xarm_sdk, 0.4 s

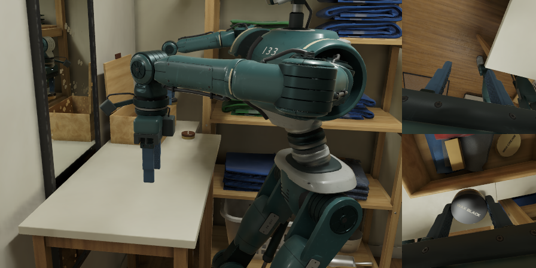R 267 -607 161, -1 1 -100, -34 -94 0, 57. L 441 258 217, 0 -1 -100, -30 -95 1, 60. Base. Camera 527 1046 542, -22 -93 -30, -97 22 2
right.set_servo_cartesian([267.3, -607.0, 161.5, -179.8, 0.8, -19.8])
right.set_gripper_position(440)
left.set_servo_cartesian([440.8, 257.7, 217.0, 179.5, 0.0, -17.5])
left.set_gripper_position(460)
base.move(0.0, 0.0, 0.0)

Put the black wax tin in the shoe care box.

right.set_servo_cartesian([291.9, -682.0, 162.2, -180.0, 0.5, -21.2])
right.set_gripper_position(403)
left.set_servo_cartesian([440.8, 257.8, 216.9, 179.5, 0.0, -17.5])
